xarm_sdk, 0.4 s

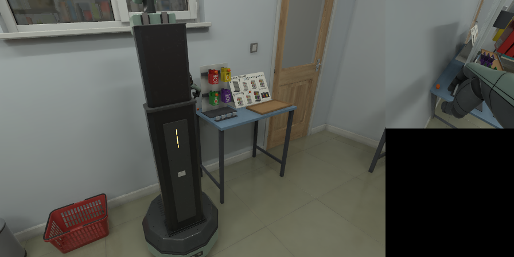R 462 -356 160, 36 13 -93, 12 -99 -9, 19, tips 19 29 148, 20 83 150, 8 52 89, -14 49 79. Base. Camera -1048 239 622, 85 -32 -43, -39 -92 -8
arm.set_servo_cartesian([462.5, -355.8, 159.7, -174.7, -21.6, 5.2])
arm.set_gripper_position(139)
arm.move_thumb(19.3, 29.5, 148.4)
arm.move_index(20.0, 82.8, 150.3)
arm.move_middle(7.8, 52.1, 89.5)
arm.move_ring(-13.6, 48.7, 79.4)
base.move(0.0, 0.0, 0.0)

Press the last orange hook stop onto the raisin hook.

arm.set_servo_cartesian([532.9, -402.6, 136.2, -180.5, -9.9, 17.8])
arm.set_gripper_position(141)
arm.move_thumb(19.4, 29.5, 148.4)
arm.move_index(19.7, 82.3, 150.2)
arm.move_middle(7.7, 52.3, 89.8)
arm.move_ring(-13.6, 48.8, 78.8)
